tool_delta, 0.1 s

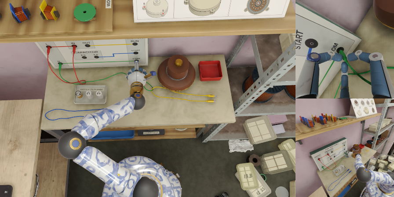R -60 1074 592, -3 43 90, 1 90 -43, 15, tips 0 -15 132, 14 8 132, -14 8 132. Base. Camera 1129, 0 93 36, 100 1 0

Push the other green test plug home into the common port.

R500500501501500500502t500498501i500501501m499501501 B500500500
